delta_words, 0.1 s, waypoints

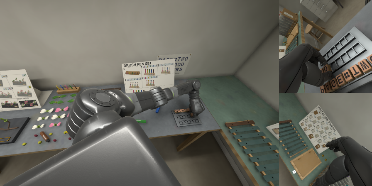R 603 191 -172, 0 100 0, 84 0 55, 96, tips 15 -12 123, 21 106 124, 4 106 125, -13 107 122, -28 104 102. L 377 636 357, 19 98 0, -13 2 99, 4, tips 15 -34 124, 16 -63 125, 7 -45 63, -10 -42 56, -22 -42 51. Base. Head 57 48. Camera 671, 0 75 66, 100 0 0

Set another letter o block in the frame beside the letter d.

R right 1 down 1 tipaway 0 L down 2 tipaway 0 close 4t502487495i502514495m500500500r500500500l501501501 B500499499 E497500
